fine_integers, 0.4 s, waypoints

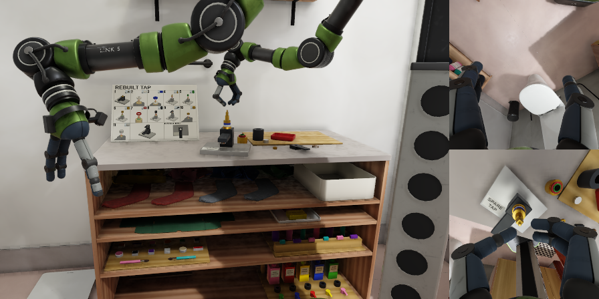R 633 -202 195, -4 -8 -100, -27 -96 9, 21, tips 0 -20 129, 12 18 130, -12 20 131. L 442 594 129, 0 0 -100, -100 0 0, 126, tips 0 75 145, 12 -74 147, -12 -74 147. Base. Camera -142 906 344, 56 -79 -24, -81 -58 1
63318,-20247,19546,30262,-4201,-397,2147,0,-1965,12924,1152,1818,13035,-1151,1967,13107,44238,59353,12878,22195,-22190,12,12610,0,7519,14543,1152,-7409,14652,-1152,-7409,14653,0,0,0

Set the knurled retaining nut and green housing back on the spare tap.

63595,-27296,18005,28816,-11546,-47,4865,0,-3336,12992,1152,3268,13109,-1152,3214,13078,44270,59315,12887,22195,-22191,5,12610,0,7520,14542,1151,-7410,14652,-1152,-7410,14652,-21,8,1
